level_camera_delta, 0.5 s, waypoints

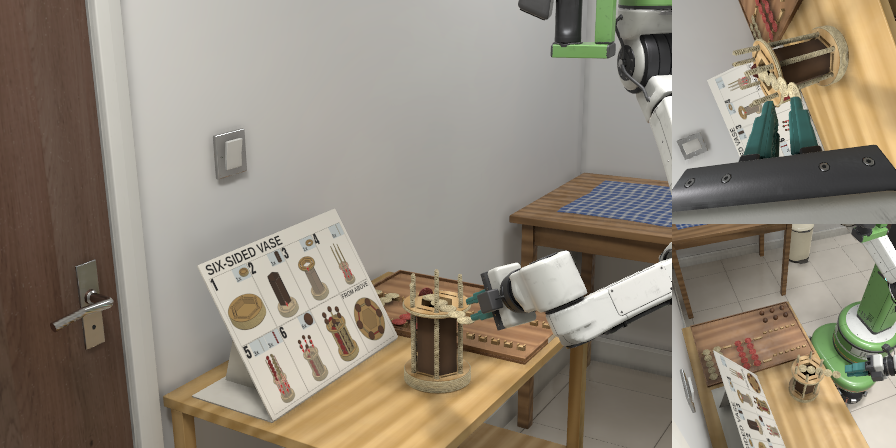R 221 579 1446, -37 49 79, 24 87 -43, 17. Base. Camera 774, -1 28 96, 100 3 0

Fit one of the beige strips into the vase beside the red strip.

R499531500542504523500 B500500500
